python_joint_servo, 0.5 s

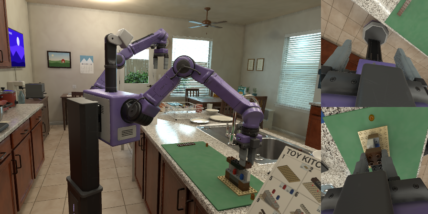R joints 156 27 -52 92 21 -62 71, 332 -643 141, 0 0 -100, -92 40 0, 30. L joints 154 -3 33 39 57 -159 95, 480 95 526, 0 0 -100, 0 -100 0, 94. Torso joints 809. Base. Camera -520 -1046 523, 65 74 -18, 75 -66 3
right.servo_j([2.726, 0.476, -0.908, 1.604, 0.363, -1.079, 1.234])
right.gripper.move(0.030)
left.servo_j([2.682, -0.060, 0.580, 0.672, 0.992, -2.776, 1.665])
left.gripper.move(0.094)
torso.move(0.809)
base.move(0.000, 0.000, 0.000)

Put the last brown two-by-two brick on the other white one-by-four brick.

right.servo_j([2.688, 0.508, -0.888, 1.612, 0.352, -1.013, 1.210])
right.gripper.move(0.000)
left.servo_j([2.680, -0.061, 0.580, 0.669, 0.995, -2.779, 1.668])
